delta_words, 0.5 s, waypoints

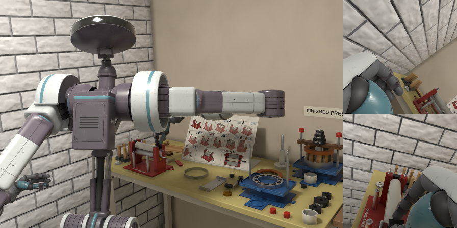R -87 498 1709, -30 95 -9, -57 -10 81, 0, tips 25 42 154, 29 73 156, 8 50 80. L -614 593 1445, 96 4 28, 28 3 -96, 60, tips 21 -18 153, 30 -98 155, 6 -98 154. Base. Camera 675, -1 20 98, 100 5 0

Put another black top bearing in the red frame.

R down 5 tipnear 1 tipleft 1 open 1t501515496i500487496m500500500 L right 0 close 1t500500500i500500500m500500500 B500500500
